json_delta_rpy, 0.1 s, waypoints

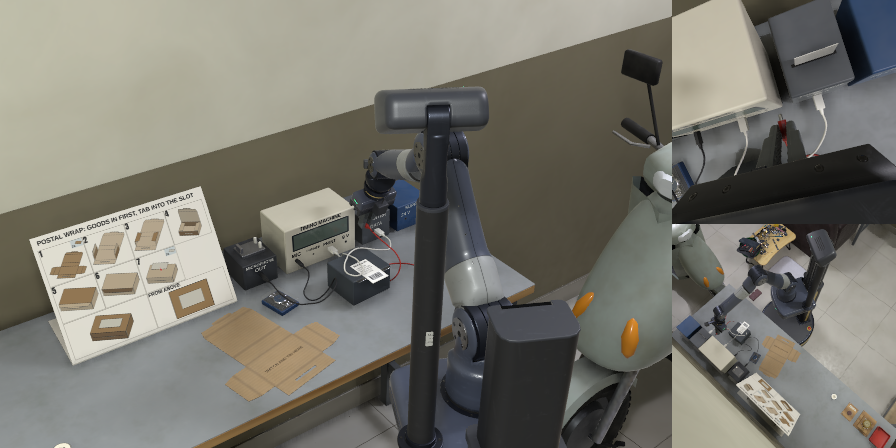R 647 152 108, 33 17 -93, 44 -90 -1, 10. Base. Camera -1135 433 1241, 84 -10 -53, -12 -99 -2

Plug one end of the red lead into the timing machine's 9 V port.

{"arm": {"position": {"x": 2.7, "y": 2.0, "z": -4.1}, "rotation": {"roll": -0.1, "pitch": -0.4, "yaw": 0.3}, "grip": 0.00}, "base": {"forward": 0.1, "left": -0.2, "turn_left": 0.0}}
